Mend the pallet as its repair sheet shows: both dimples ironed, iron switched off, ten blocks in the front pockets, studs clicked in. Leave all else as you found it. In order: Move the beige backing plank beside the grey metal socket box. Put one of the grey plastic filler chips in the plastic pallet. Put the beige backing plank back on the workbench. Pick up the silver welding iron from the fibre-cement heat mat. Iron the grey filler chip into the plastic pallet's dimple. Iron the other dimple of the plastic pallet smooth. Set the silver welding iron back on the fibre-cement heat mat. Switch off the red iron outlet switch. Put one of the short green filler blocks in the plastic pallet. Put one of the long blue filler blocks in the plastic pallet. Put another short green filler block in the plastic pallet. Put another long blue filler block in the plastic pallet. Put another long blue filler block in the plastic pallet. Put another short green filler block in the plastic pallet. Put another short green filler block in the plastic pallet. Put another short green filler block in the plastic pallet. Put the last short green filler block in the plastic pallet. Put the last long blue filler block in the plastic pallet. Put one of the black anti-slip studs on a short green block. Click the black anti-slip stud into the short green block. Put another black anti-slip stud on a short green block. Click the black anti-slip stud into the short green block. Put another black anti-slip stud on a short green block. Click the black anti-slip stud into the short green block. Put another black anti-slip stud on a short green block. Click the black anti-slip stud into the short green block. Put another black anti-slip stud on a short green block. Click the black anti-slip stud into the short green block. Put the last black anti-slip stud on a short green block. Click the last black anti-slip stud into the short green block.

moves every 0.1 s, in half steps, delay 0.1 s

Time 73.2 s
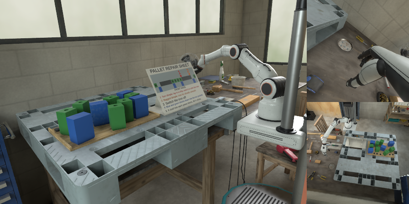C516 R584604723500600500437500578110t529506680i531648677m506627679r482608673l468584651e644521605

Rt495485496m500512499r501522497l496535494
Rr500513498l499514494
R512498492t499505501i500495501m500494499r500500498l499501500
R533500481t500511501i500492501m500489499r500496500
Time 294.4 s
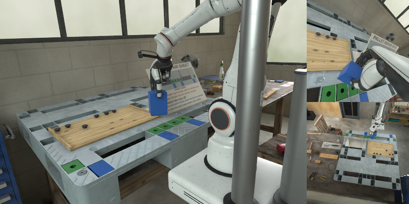C516 R508560506498600501488499599055t521526677i534602678m509602678r486561579l469559572e571470389

R603502545498526496500
R604500551498526496500
R602500551500526496500
R604500551502528496500
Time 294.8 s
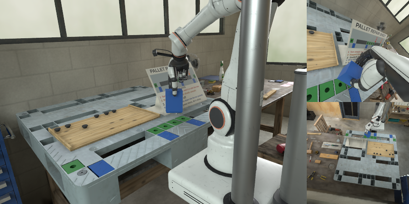C516 R527561514498600499505501600055t521526677i534602678m509602678r486561579l469559572e568470388

R602500549502526496500
R600500551500526496500
R600500551500526496500
R604502551502526496500
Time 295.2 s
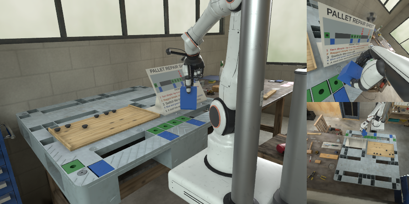C516 R551561526498600499526501596055t521526677i534602678m509602678r486561579l469559572e562469395

R602500549502526496500
R602500551502526496500
R602500551502526496500
R602500551502526496500
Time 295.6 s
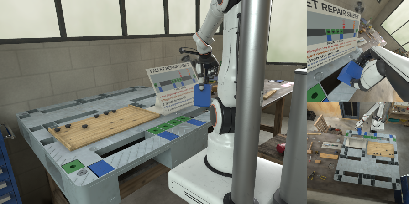C516 R570562536499600499542501591055t521526677i534602678m509602678r486561579l469559572e561468403

R602500551502528496500
R602500549502528496500
R602500549502526498500
R604500549502526498500
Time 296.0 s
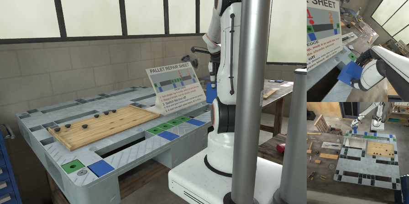C516 R591562546499600499559501581055t521526677i534602678m509602678r486561579l469559572e562469417

R599504547502526496500
R591510545502524496500
R571516536502518496500
R537522519
